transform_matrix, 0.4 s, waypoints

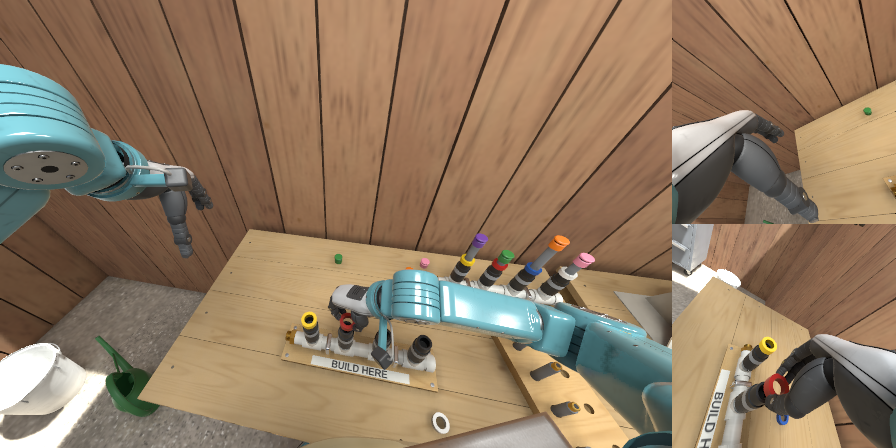R 337 -78 200, 0 0 -100, 76 66 0, 29, tips 15 24 125, 21 68 125, 4 67 126. L 441 173 439, 0 0 -100, -100 0 0, 96, tips 15 12 123, 21 -106 124, 4 -106 125. Base. Camera 122 -14 701, 72 -13 -68, -17 -98 0
right matrix: -0.656 0.755 -0.005 0.337 0.755 0.656 0.004 -0.078 0.006 -0.001 -1.000 0.200; gripper: 0.029; thumb: 0.015 0.024 0.125; index: 0.021 0.068 0.125; middle: 0.004 0.067 0.126
left matrix: 0.001 -1.000 -0.001 0.441 -1.000 -0.001 0.000 0.173 0.000 0.001 -1.000 0.439; gripper: 0.096; thumb: 0.015 0.012 0.123; index: 0.021 -0.106 0.124; middle: 0.004 -0.106 0.125
base: 0.000 0.000 0.000

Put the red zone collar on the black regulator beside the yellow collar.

right matrix: -0.643 0.765 -0.005 0.336 0.765 0.644 0.001 -0.076 0.004 -0.003 -1.000 0.186; gripper: 0.014; thumb: 0.016 0.035 0.122; index: 0.020 0.060 0.123; middle: 0.004 0.062 0.124
left matrix: 0.001 -1.000 -0.001 0.441 -1.000 -0.001 0.000 0.172 0.000 0.001 -1.000 0.439
